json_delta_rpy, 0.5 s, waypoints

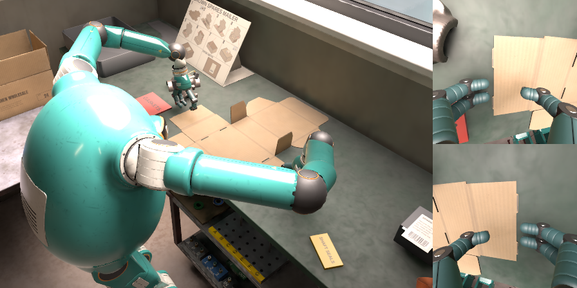R 486 -287 26, 0 25 -97, 2 -97 -25, 45, tips 0 -32 130, 12 31 131, -12 31 131. L 471 290 27, 0 -24 -97, 2 -97 24, 46, tips 0 32 130, 12 -31 131, -12 -31 131. Base. Camera -275 -849 982, 47 60 -64, 79 -62 0

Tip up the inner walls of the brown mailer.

{"right": {"position": {"x": 1.2, "y": 2.7, "z": -24.2}, "rotation": {"roll": 0.0, "pitch": 0.1, "yaw": 0.0}, "thumb": {"thumb_x": 0.0, "thumb_y": 0.1, "thumb_z": 0.0}, "index": {"index_x": 0.0, "index_y": 0.2, "index_z": 0.4}, "middle": {"middle_x": 0.0, "middle_y": -0.2, "middle_z": 0.0}}, "left": {"position": {"x": 0.3, "y": -6.3, "z": -24.1}, "thumb": {"thumb_x": 0.0, "thumb_y": -0.1, "thumb_z": 0.0}, "index": {"index_x": 0.0, "index_y": 0.3, "index_z": -0.1}, "middle": {"middle_x": 0.0, "middle_y": 0.8, "middle_z": 0.1}}, "base": {"forward": -0.3, "left": -0.2, "turn_left": 0.0}}
